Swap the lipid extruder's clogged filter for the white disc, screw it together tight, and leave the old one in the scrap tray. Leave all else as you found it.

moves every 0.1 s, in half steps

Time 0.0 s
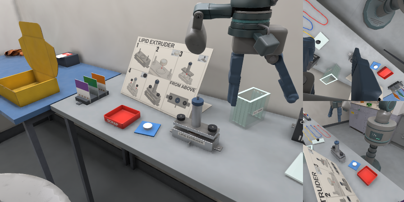C527 R539554347500600500404500527090e477431304

R498498498
hold
R496496498
Re498506500
Re494512498
Re494516496
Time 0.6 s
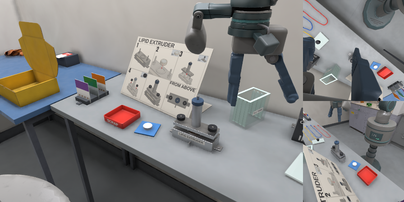C527 R539554347500600500404500527090e477432303

R498496500e492518496
Re492520496
Re490522494
Re490524494
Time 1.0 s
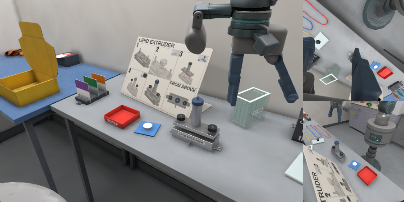C527 R539554347500600500404500527090e474436302

R498496498e488528492
Re486532492
Re486534492
Re486536492
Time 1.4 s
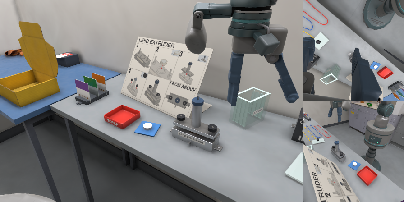C527 R539553347500600500404500527090e472441300

Re486538492
Re486540492
Re488540492
Re488540492
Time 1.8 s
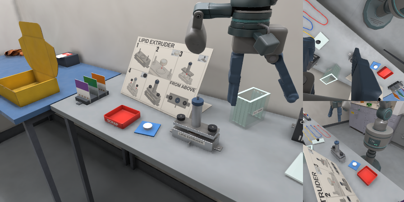C527 R539553347500600500404500527090e468449298

Re488540492
Re490540494
Re490540494
Re492540494
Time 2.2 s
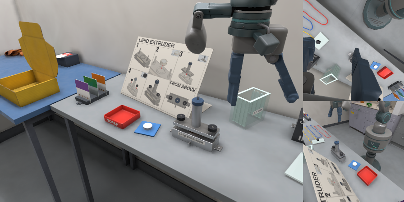C527 R539553347500600500404500527090e466457296

Re492540494
Re492540496
Re494542496
Re494542496
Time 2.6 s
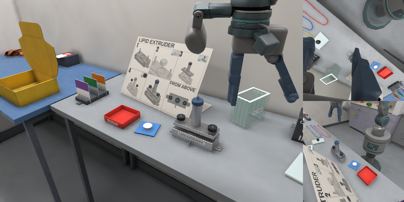C527 R539553347500600500404500527090e464464294

Re494542496
Re496542498
Re496542498
Re498538498
